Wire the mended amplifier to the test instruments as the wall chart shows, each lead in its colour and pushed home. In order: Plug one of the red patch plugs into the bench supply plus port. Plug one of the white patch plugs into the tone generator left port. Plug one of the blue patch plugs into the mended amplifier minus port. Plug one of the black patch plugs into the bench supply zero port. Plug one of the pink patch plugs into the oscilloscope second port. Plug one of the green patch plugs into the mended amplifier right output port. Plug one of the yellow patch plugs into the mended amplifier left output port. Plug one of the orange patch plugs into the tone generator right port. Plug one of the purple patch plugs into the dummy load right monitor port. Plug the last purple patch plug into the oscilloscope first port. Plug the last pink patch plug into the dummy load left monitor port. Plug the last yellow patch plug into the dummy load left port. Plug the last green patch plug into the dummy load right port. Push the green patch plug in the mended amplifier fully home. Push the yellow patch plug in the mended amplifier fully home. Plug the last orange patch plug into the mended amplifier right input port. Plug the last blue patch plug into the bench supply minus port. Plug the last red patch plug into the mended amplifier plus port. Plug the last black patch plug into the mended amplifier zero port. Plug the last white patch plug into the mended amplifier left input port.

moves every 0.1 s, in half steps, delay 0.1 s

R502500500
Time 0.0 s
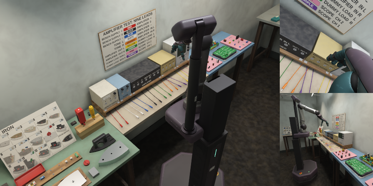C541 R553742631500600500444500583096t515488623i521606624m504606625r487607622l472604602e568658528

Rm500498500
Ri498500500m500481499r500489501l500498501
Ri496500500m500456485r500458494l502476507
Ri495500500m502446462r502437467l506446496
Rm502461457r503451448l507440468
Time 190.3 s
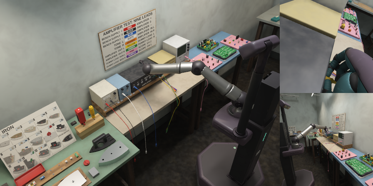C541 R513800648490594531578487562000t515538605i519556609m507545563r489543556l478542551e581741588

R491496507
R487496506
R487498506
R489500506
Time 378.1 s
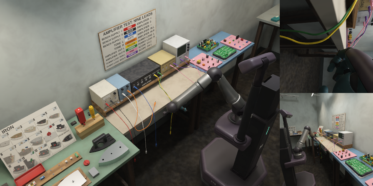C541 R566836592570569518486488598018t517524607i517570607m507544574r490540566l478539560e605750578

R479612481515456476500
R480616482515456476500
R478616485515454478500
R478618485515454478500
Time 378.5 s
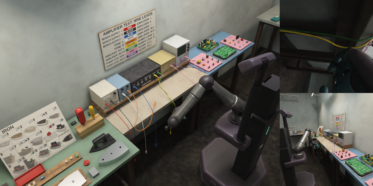C541 R563853589572557540462484591018t517524607i517570607m507544574r490540566l478539560e593762571

R480618486515454478500e438598456
R480618486513454478500e442604455
R476618487513454478500e450604454
R468616484513454478500e455608449
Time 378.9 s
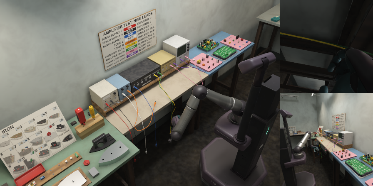C541 R558873588565542564437483575018t517524607i517570607m507544574r490540566l478539560e580781562

R455616482511454478500e463610448
R443612479509454479500e469614450
R428610475505454479500e478610452
R418608472503452477500e484608454
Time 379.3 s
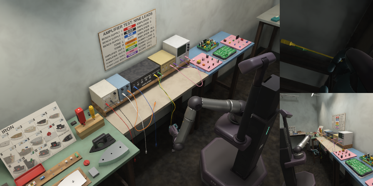C541 R552889586553531579420487559018t517524607i517570607m507544574r490540566l478539560e576794556

R410608471503452477500e489608463
R412602473503454479500e496600466
R435574480502466486500
R462540489
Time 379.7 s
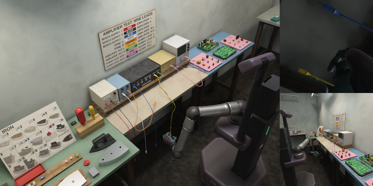C541 R538906582536524590407497538018t517524607i517570607m507544574r490540566l478539560e574811549

R483514496
hold
hold
hold
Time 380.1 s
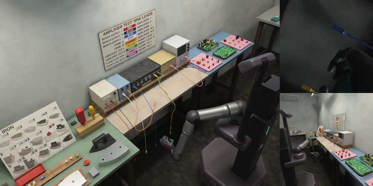C541 R533911581529522593404500529018t517524607i517570607m507544574r490540566l478539560e574816548

hold
hold
hold
R500496500
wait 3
R514502518500488500500
R527504539500476500500
